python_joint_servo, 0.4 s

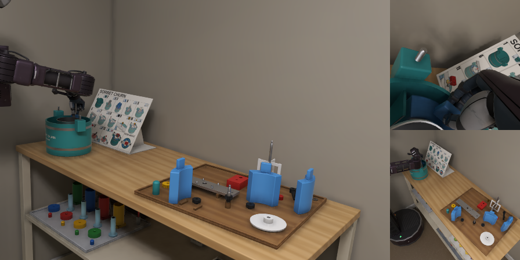R joints 78 -3 -92 79 55 -56 41, 483 220 159, 0 0 -100, 64 77 0, 7, tips 13 30 104, 20 49 105, 5 49 104, -8 33 53, -17 33 48. Torso joints 736. Base. Camera -276 -1541 547, 65 73 -22, 76 -65 7
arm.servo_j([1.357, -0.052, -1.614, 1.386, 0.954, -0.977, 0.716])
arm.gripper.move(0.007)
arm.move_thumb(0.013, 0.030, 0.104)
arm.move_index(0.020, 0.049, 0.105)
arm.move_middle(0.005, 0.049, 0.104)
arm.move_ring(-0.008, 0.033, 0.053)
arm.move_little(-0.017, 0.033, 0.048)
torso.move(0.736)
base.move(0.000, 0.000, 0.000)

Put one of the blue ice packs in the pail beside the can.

arm.servo_j([1.361, -0.052, -1.610, 1.391, 0.959, -0.983, 0.716])
arm.gripper.move(0.000)
arm.move_thumb(0.015, 0.050, 0.096)
arm.move_index(0.018, 0.039, 0.101)
arm.move_middle(0.005, 0.040, 0.100)
arm.move_ring(-0.008, 0.033, 0.050)
arm.move_little(-0.017, 0.033, 0.045)
